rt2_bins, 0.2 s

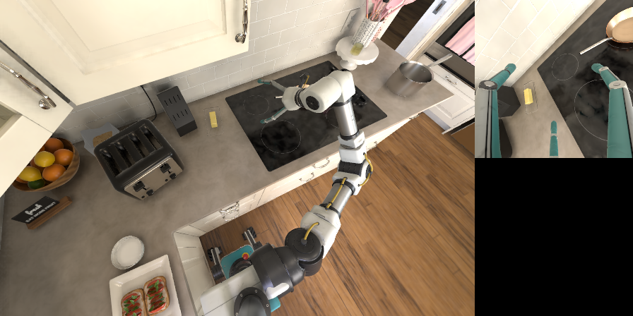R 623 -418 212, 70 4 -71, -67 -29 -68, 175, tips 0 -96 200, 83 48 200, -83 48 200. Base. Camera 169 -39 821, 39 -19 -90, -43 -90 -1

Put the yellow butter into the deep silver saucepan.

0 155 166 100 142 149 132 0 128 128 128 128 128 128 128 128 128 128 128 128
